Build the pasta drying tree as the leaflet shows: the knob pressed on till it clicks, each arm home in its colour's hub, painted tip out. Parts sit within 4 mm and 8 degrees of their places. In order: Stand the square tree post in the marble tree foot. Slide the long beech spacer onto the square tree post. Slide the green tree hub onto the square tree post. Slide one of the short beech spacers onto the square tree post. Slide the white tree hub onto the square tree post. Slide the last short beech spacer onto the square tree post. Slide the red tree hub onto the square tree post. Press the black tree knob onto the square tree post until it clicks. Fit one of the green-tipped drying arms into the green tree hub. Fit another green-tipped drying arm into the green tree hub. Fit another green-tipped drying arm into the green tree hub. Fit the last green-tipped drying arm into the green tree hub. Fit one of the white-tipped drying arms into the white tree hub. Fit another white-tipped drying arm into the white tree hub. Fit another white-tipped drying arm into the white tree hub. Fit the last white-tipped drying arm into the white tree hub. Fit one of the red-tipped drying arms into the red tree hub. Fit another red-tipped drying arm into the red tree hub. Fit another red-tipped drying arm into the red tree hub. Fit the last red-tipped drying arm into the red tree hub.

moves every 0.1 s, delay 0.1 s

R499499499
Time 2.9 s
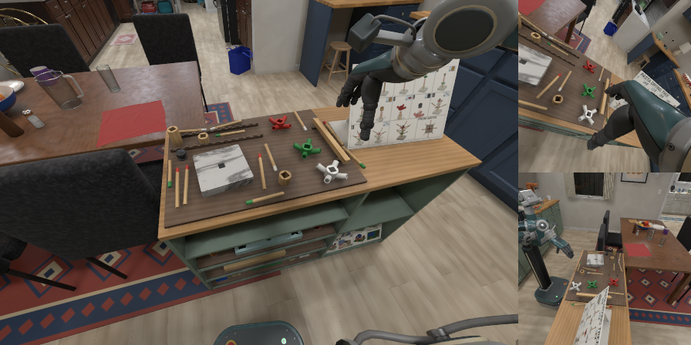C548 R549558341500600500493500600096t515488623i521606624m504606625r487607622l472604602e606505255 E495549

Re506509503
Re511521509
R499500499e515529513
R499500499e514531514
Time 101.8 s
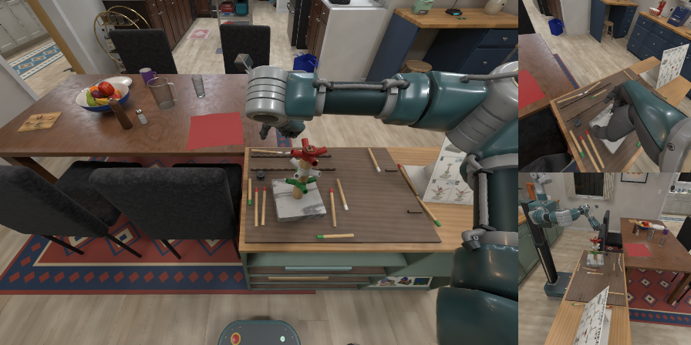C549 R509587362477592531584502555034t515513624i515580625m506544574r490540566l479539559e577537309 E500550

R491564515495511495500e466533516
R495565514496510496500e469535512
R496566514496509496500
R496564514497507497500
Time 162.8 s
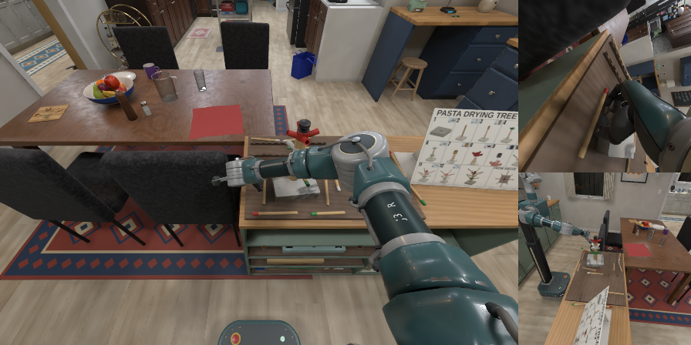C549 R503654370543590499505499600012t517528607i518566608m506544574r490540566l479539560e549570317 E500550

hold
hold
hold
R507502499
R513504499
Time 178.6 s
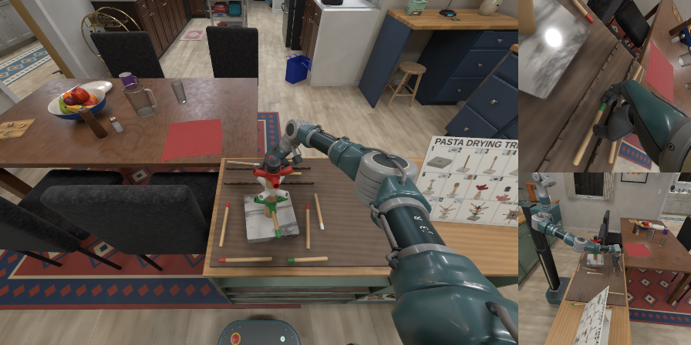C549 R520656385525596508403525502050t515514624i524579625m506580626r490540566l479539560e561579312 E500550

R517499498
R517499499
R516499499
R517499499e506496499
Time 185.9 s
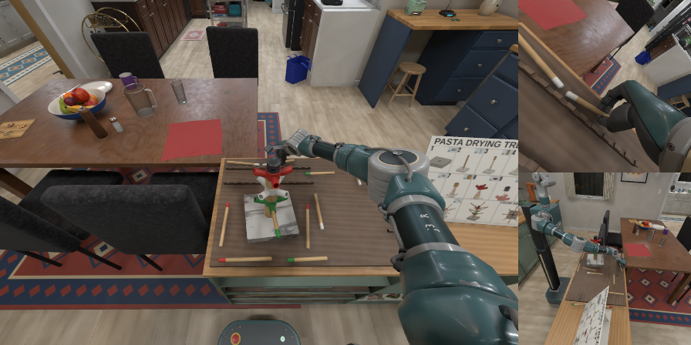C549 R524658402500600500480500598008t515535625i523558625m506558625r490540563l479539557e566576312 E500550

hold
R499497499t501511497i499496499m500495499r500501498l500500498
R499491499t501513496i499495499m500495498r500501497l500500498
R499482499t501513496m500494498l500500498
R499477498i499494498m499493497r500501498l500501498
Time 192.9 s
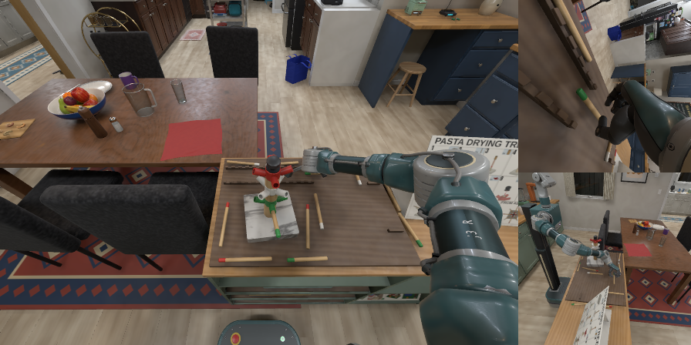C549 R566654386558581502496500600011t517528606i518566608m506543575r490540566l478540559e584570305 E500550

R500518498
R500513499
hold
R499502498
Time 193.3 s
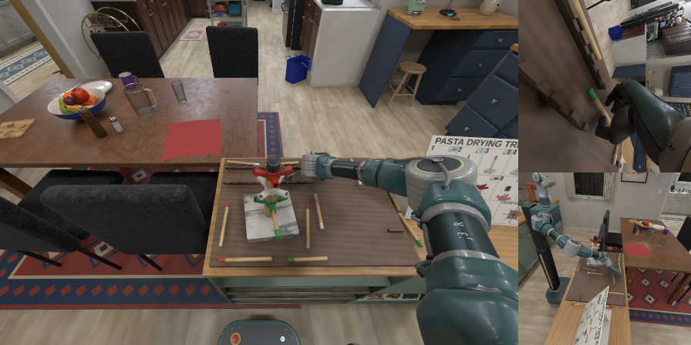C549 R566660386558581502496500600011t517528606i518566608m506543575r490540566l478540559e582574305 E500550

hold
hold
R499500499t501505500i501495500
hold
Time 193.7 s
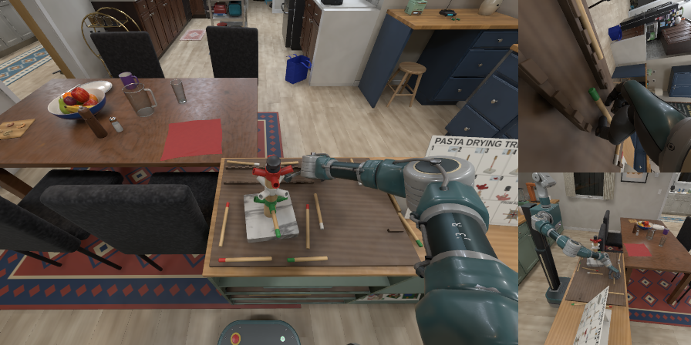C549 R566661386558581502496500600011t517528606i518566607m506543575r490540566l478540559e582574305 E500550

hold
Ri500495500
Ri500495500
Rt500501500
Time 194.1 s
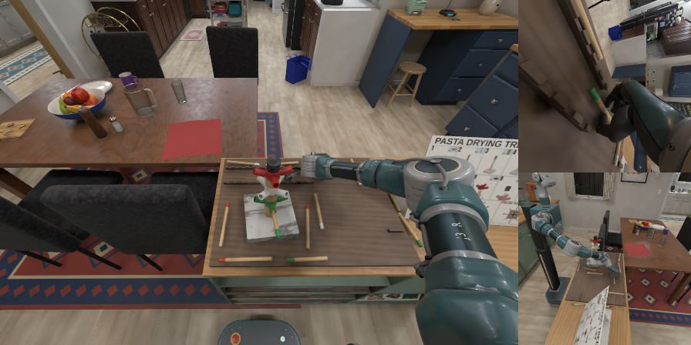C549 R566661387558581502496500600004t518533606i518561608m506543574r490540566l478540559e582574305 E500550

Rt500502500i501495500
Rt500503500i501495500
R499501498500501499500t500502500i500497500
Rt500501498i500498498m500500499r500500499
Rt501504497i501495497m500500497r500500497l501500498
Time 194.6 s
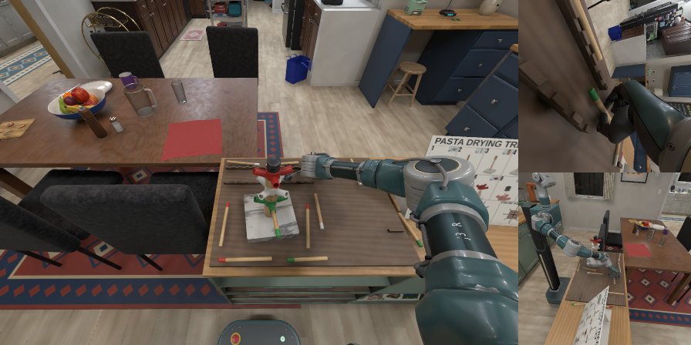C549 R566661387558581502497499600001t517534607i519558608m506543574r490540566l478540559e581574305 E500550

Rt501507496i501493496
Rt501506497m500500497r500500497l501500497
Rt501507497m500500497r500500497
Ri502493497m500500497r500500497l500500498
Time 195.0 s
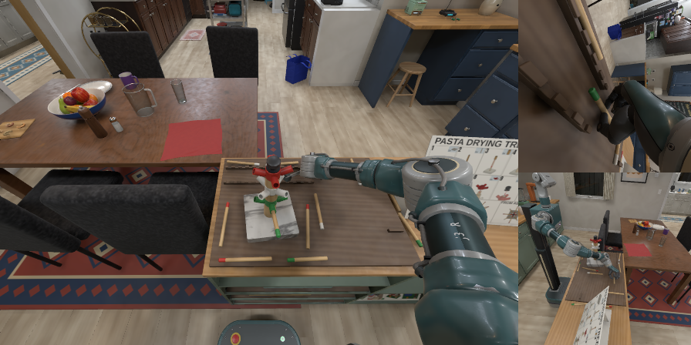C549 R566661387559581502497499600001t518535606i518558607m506543571r490540563l479540557e581574305 E500550

Rm500500497r500500497l500500498
Rm500500497r500500497l500500498
R499500498
R499494498i500492496m500500497r500501497l500501498e501494500
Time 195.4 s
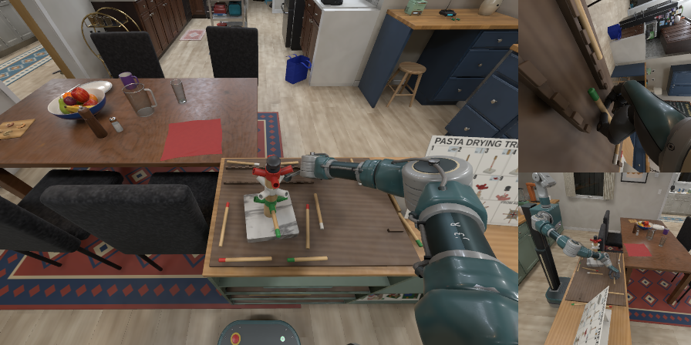C549 R566661387559581502497499600000t518535606i520558608m506543568r491540560l479540555e581574305 E500550

R497485498e503489501
R490474498498499501500t500506498i500493497m500500497l500501498e503484503
R479468497496498502500t500504498i501496498m500501498r499501499l500501498
R463465496492498503500t500503499r499502500l500501499
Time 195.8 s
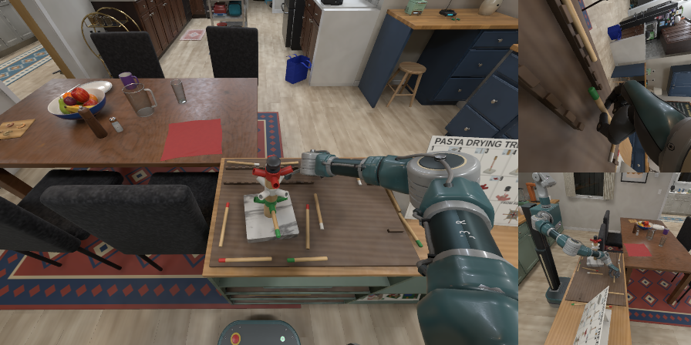C549 R565656386558581501497501600001t518535606i518558608m506543565r491540557l479541552e582571305 E500550

R450468493489497503500m500501501
R441471492486496504500l500500501e474485516
R440474492484496505500e470486516
R441474493482496505500e465489516
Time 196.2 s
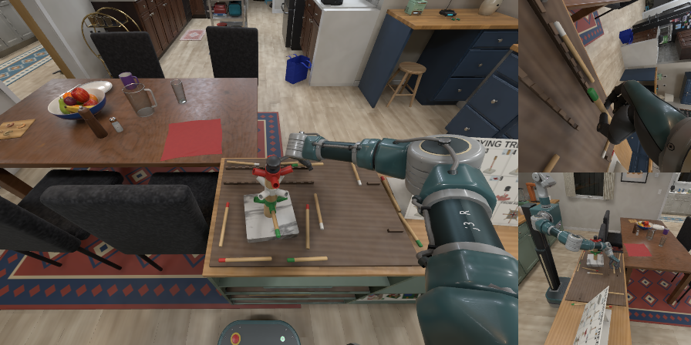C549 R547644384555583492492514599001t518535606i519557608m506545564r490542557l478542552e577564309 E500550

R442476491481496505500e463493514
R442476488481495506500e460494514
R443477483481495506500
R446478477480495506500
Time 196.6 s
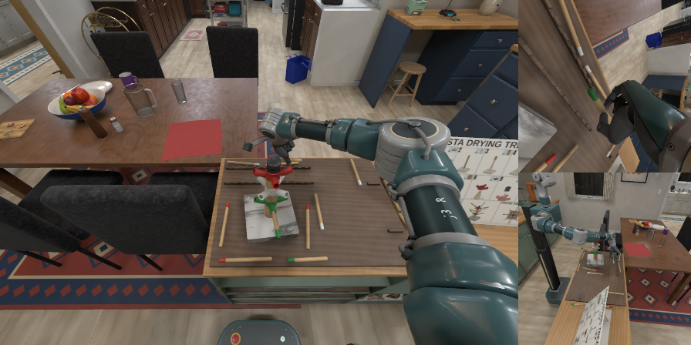C549 R524634380549583474485538591002t518535606i519557608m506545565r490542557l478541552e563560315 E500550

R449481470480495506500
R453483463480496507500
R457485457481496506500
R460487453482496506500t501504498e485501501
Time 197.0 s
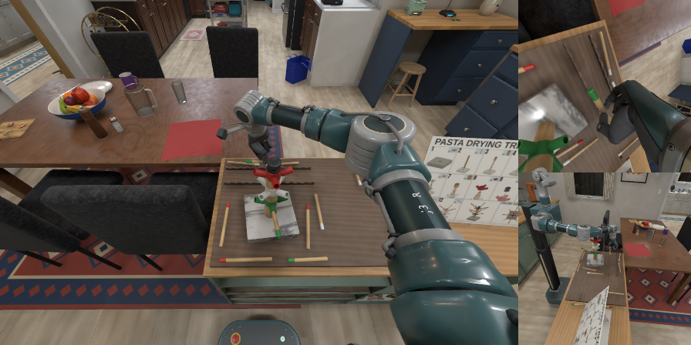C549 R503626368544577455475559577002t518535606i519557608m506545565r490542557l478541552e551560318 E500550

R462488450482495506500i501496498
R463488449483496505500t501505497i501495497m500500499r500501499l501500499
R463489449485497504500t501506497i501494497
R464489452488498503500t501507497i501493497l500500499
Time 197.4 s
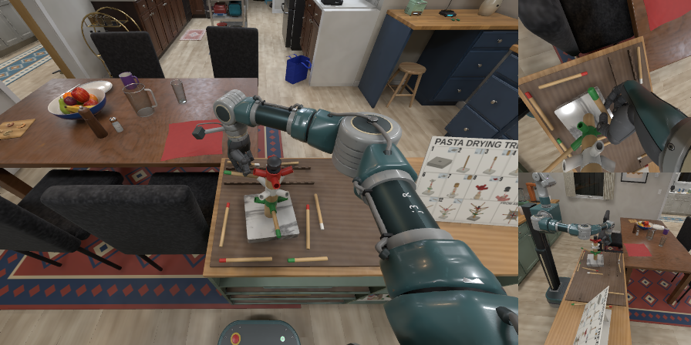C549 R488621348542568440465573558001t518535606i519557608m506545564r490542557l478541552e546561319 E500550

R468490457490498503500i501493496m500500499r500500499e486505500
R480493473494499502500e491501500
R492498488t500508496i501492496
Ri501493496
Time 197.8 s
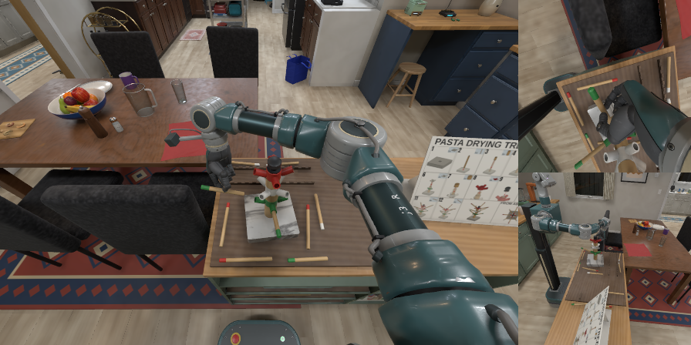C549 R476617332541561432460579547001t518535606i519557608m506545563r490543556l478541551e542563319 E500550

Rt500505498i501495498
Rt501504498i501496498
Rm500500501r500500501l501500501
Rt500504498
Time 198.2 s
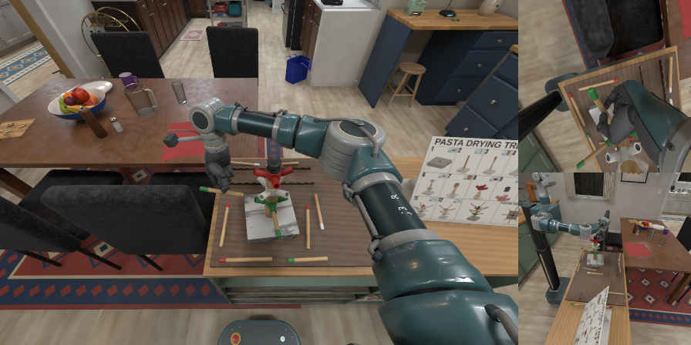C549 R476617331541561432460579547001t518535606i519557608m506545563r490543556l478541551e542563319 E500550

R500500500m500500502
hold
hold
R500500499
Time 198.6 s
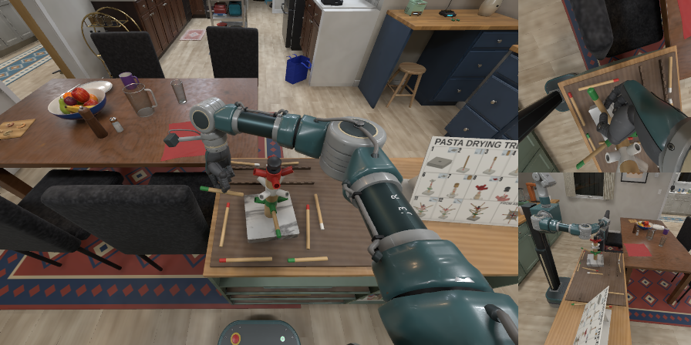C549 R476618332541561432460579547001t518535606i519557608m506545565r490543557l478541552e542563319 E500550

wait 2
R499500499e497496501
Re496486502
Re496476502
Re495472502
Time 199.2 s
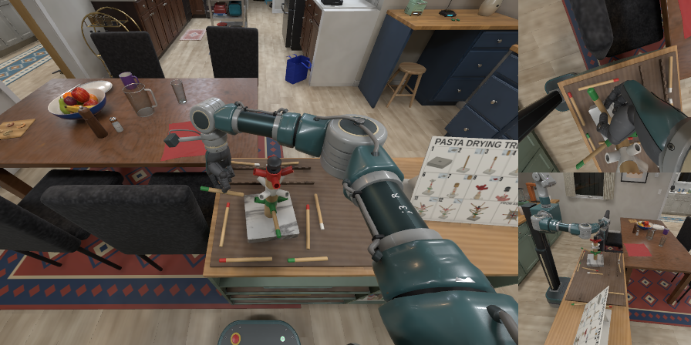C549 R476618332541561432460579546001t518535606i519557608m506545565r490543557l478541552e541560319 E500550

R498499498
hold
hold
hold
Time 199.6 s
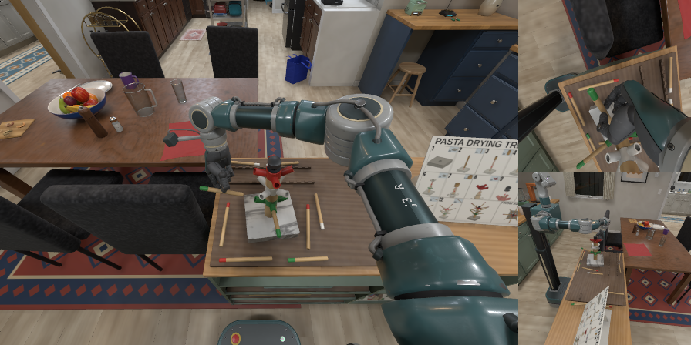C549 R476617332541561432460579547001t518535606i519557608m506545565r490543557l478541552e540553319 E500550

R507509499500499500500
R513517499
R518518499500499499500
R517511500
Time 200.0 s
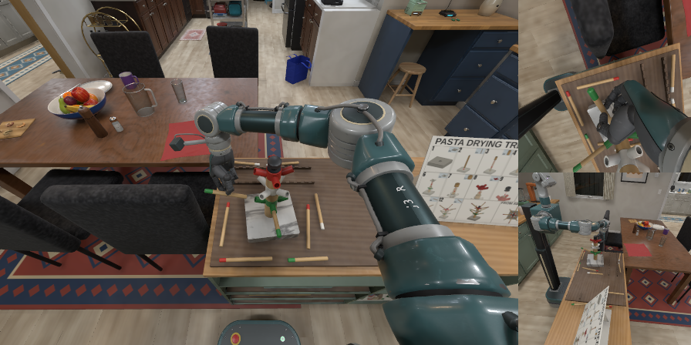C549 R479621332542560432460579546001t518535606i519557608m506545565r490543557l478541552e542555319 E500550

R512505500
hold
hold
hold
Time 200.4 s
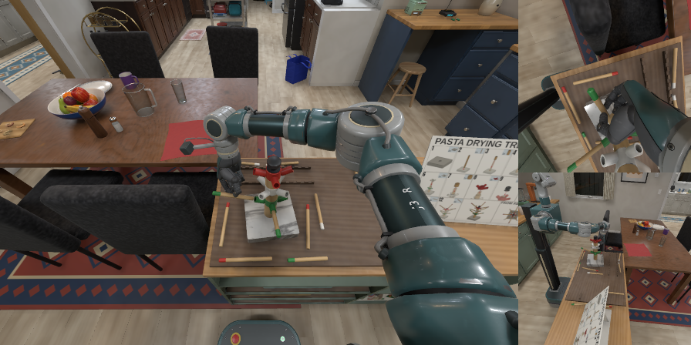C549 R483623332542560432460579546001t518535606i519557608m506545565r490543557l478541552e546556319 E500550

hold
R500501500500500501500
R500502500500500502500
R503503500e499485501
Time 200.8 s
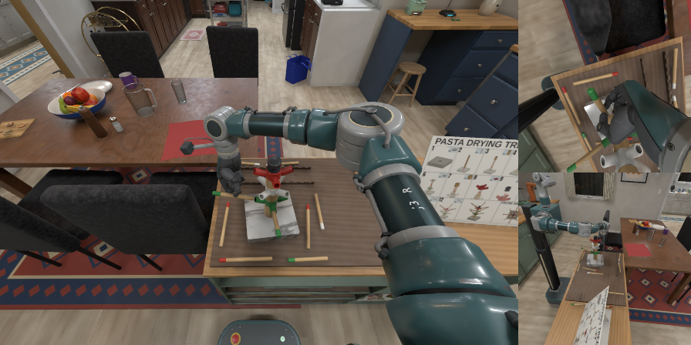C549 R483624332542561432460579546001t518535606i519557608m506545565r490543557l478541552e546556319 E500550

R504503500e500484500
R505502501t501504499r500500501e502491500
R505503499e505503500
R504501500e504500501
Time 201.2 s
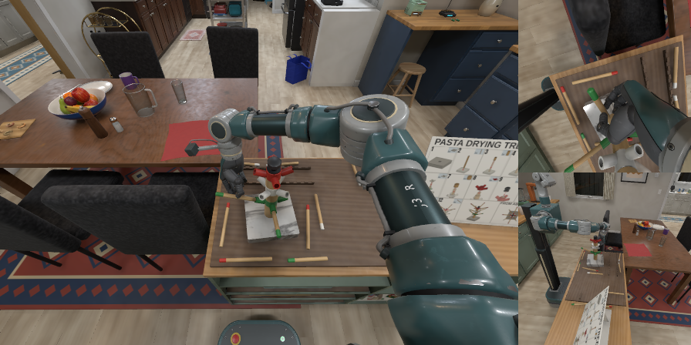C549 R485626333541561432459579546001t518535607i519557608m506545565r490543558l478541552e547553319 E500550

hold
hold
hold
hold
hold
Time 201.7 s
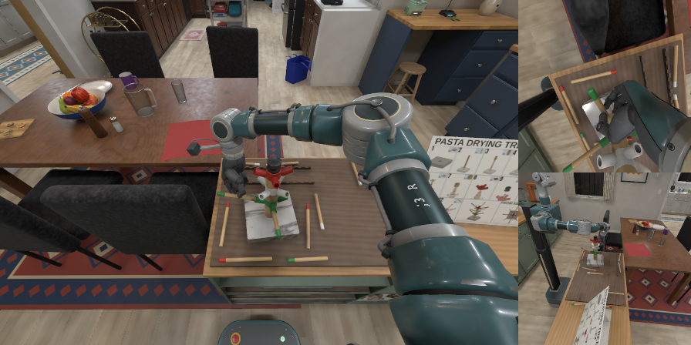C549 R486625333541561432459579546001t518535607i519557608m506545565r490543558l478541552e548552319 E500550

R505502499
R510505500500500501500
R513507499500499501500
R512505499
R507503499500499500500
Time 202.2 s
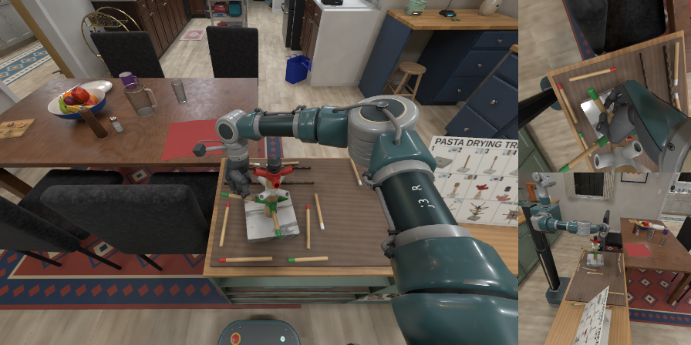C549 R489627333541561433458578546001t518535607i519557608m506545565r490543558l478541552e551553318 E500550

hold
R499500498
hold
hold
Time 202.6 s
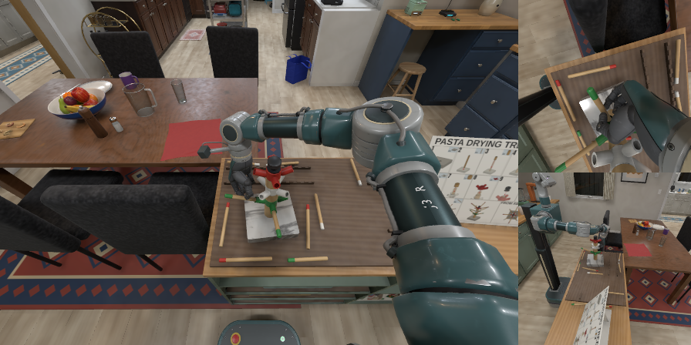C549 R491628333541561433457578545001t518535607i519557608m506545565r490543558l478541552e553554318 E500550

Rt500502499i500498499
Rt499500500i500499500
Rt500499500i500501500
Rt500498500i500502500
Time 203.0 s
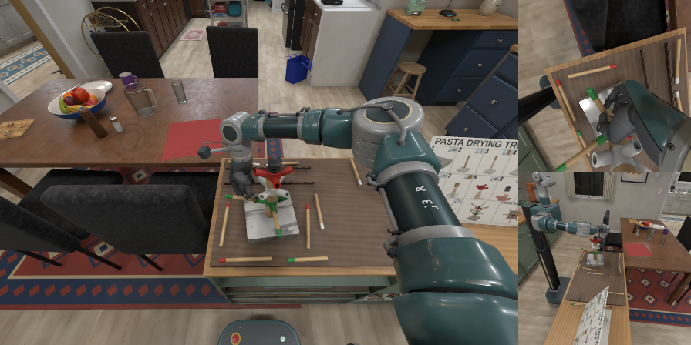C549 R491628333541561433457578545002t518534607i519557608m506545565r490543558l478541552e553554318 E500550

Rt501497500i500503500
Rt500497500i500503500
Rt499495500i499507500m500499503r500499503l500499502
Rt499497500m500499505r500498504
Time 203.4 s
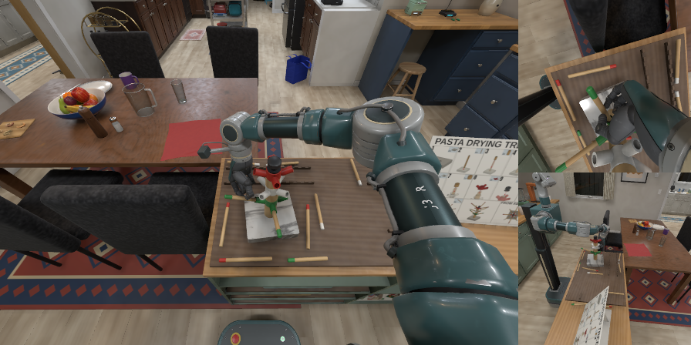C549 R491628333541561433457578545007t519531607i519561608m506545565r490543558l478541552e553554318 E500550

Rm500500506r500500504l501497503
Rm500500506r500500503l501498503
R497497502r500500502l501498503
R493491508r500500502l500500502
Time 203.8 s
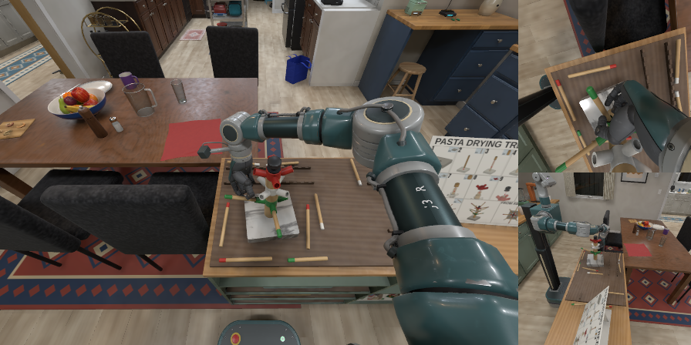C549 R491628333541561433457578545011t518529607i518566608m506544572r490542563l479539556e553554318 E500550

R489486515i500499499m500500501r500500502l500500502
R487482519m500500501
R489485515r500499501
R493491507r500499501l500500501
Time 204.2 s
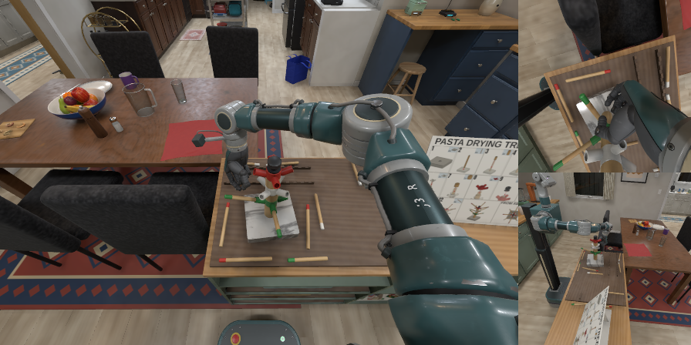C549 R487622339541561433457578545011t518528607i518566607m506544574r490541565l479538558e548553319 E500550

hold
Rl500501501
hold
Ri500500501
Rt500497504i499504506
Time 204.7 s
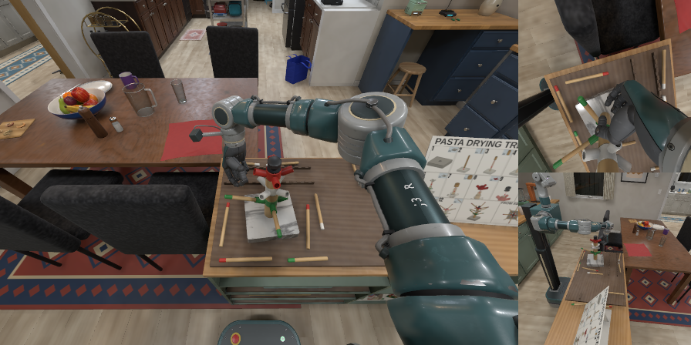C549 R487621340541561433457578545011t518529607i518565607m506544574r490541566l479539559e546552319 E500550

Rt500487513i497516515
Rt500475517i497531516
Rt499467512i499534509
Rt500472504
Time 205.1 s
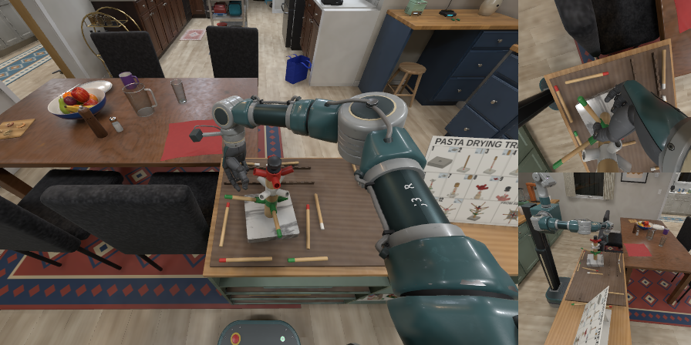C549 R487621340541561433457578545041t518511622i514590625m506544574r490541566l479539559e546552319 E500550

Rt498484499
Rt498492498i500502499
hold
R500500500t499507501i500498500
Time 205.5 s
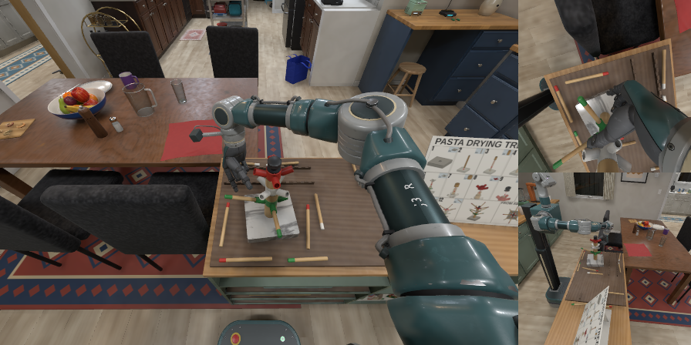C549 R487621340541561433457578545070t516489623i515604624m506544574r490541566l479539559e546552319 E500550

R506502507t499514502i500495501
R513506515t500518501i500491500
R518508521t500514500i500492499e499504500
R519509522t500512500
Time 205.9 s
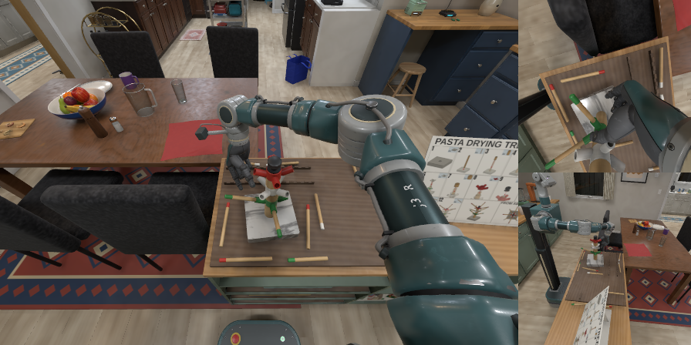C549 R490623344541561433457578545050t515503624i515593627m506544574r490541566l479539559e546553319 E500550

R518508522t500512500i500493499
R519510522501499499500t500515500i500489500
R520509523t500512500i500487500
R520509523t500509500i500487500
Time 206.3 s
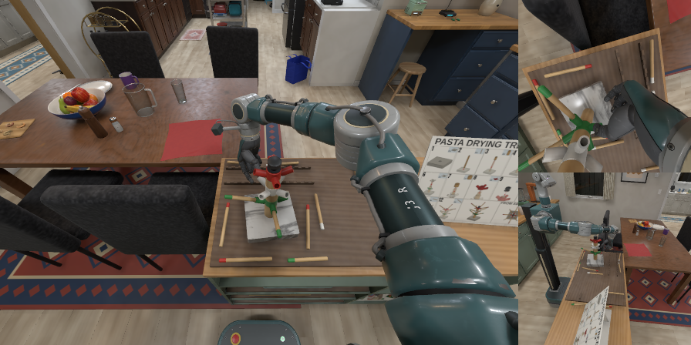C549 R498626354542561433457578545030t515519624i515583625m506544574r490541566l479539559e545556319 E500550

R520509523501501500500t500507500i500488500
R519510522502501500500t500508500i500489500
R520509522503501501500t500509500i500489500
R520509521503501501500t500510500i501488500
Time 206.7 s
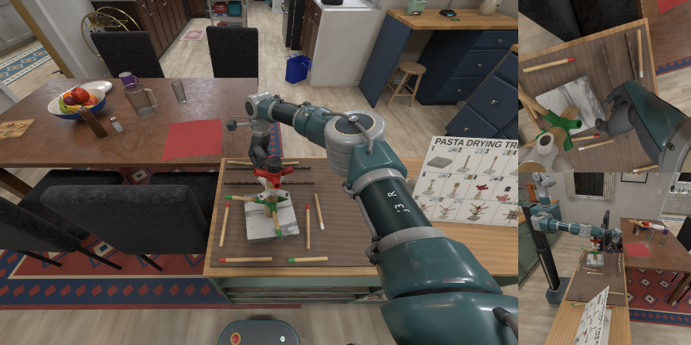C549 R506630363541562433458578547013t515528624i515568625m506544574r490541566l479539559e542560319 E500550

R520507521505503501500t500501499i500496499
R518507519508504502500t501514496i502486496m500500498r500500498l500500499
R517506518511506503500t500502500i500497500m499500500r500499500l501500500
R517505517513507503500t501508498i501492498m500500499r500500499
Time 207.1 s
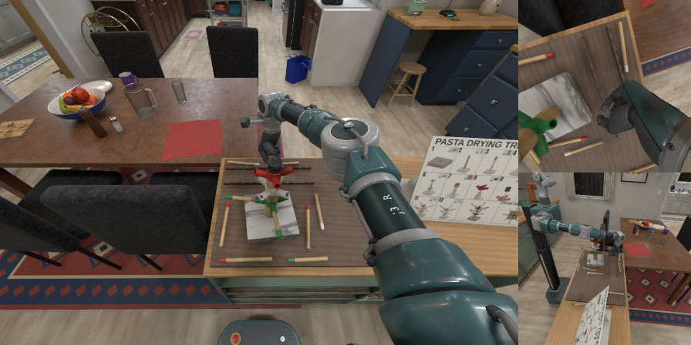C549 R514634372536569437458572554000t516539623i516556623m506544573r490541565l478539559e541563318 E500550

R516504516514508503500t502518492i503482492m500500497r500500498l500500498e527494499
R516504515514509504500t500497501i500502501m500500501r500500501l500500501e528492498
R514504514514509504500t500502500i499499500m500500498r500500498l500500498e527495497
R514503514514509504500t499494502i496506502m500500503r500500502l500500502e527498495
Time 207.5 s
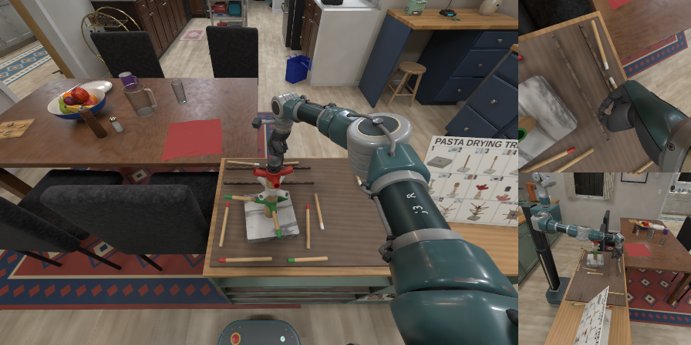C549 R520636380526581447462559571000t516541623i519553624m506544573r490540565l479539559e553561318 E500550

R513504513514508504500t500501500i499499500m500500501l500500501e526497493
R514504513514508504500t501513495i502488495m500500499r500500499l500500499e524499494
R514504512514508504500t500501500i500499500m500500501r500500501l501500500e523498493
R514504512515509504500t499496502i499504502m500500501e523501493
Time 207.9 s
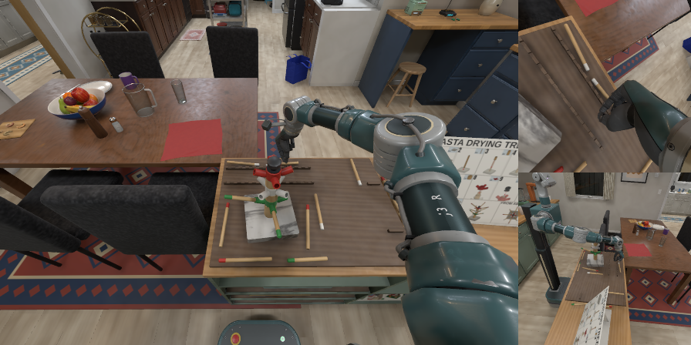C549 R526639386516591461468542585000t516542623i517552624m506544573r490540565l479539558e563559315 E500550

R514504513515509504500l500500501e520501493
R513506512514508504500e516503494
R513507513513508504500
R513507514513508504500
